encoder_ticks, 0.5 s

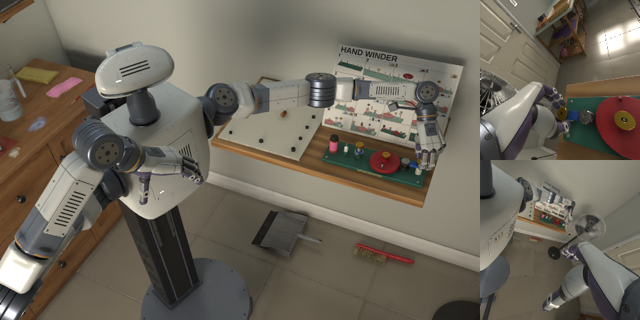R joints -66 130 126 118 -48 89 -172, 299 -118 458, -1 0 -100, 18 98 0, 96, tips 15 -12 123, 21 106 124, 4 106 125, -13 107 122, -28 104 102. L joints 54 68 -41 35 107 -80 -81, 506 667 69, 0 0 -100, -77 64 0, 33, tips 15 -23 124, 24 -70 126, 6 -70 125, -10 -42 60, -22 -40 54. Torso joints 694. Base. Camera 935 -439 1186, -55 46 -70, 70 71 -9
1292,3525,3483,3390,1496,3057,89,96,15,-12,123,21,106,124,4,106,125,-13,107,122,-28,104,102,2660,2818,1581,2451,3264,1132,1124,33,15,-23,124,24,-70,126,6,-70,125,-10,-42,60,-22,-40,54,694,0,0,2048

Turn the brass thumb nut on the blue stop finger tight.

1290,3523,3482,3392,1496,3055,88,96,15,-12,123,21,106,124,4,106,125,-13,107,122,-28,104,102,2515,2937,1558,2677,3334,1367,1417,32,15,-24,124,24,-69,126,6,-71,125,-10,-41,65,-22,-39,58,695,0,0,2048
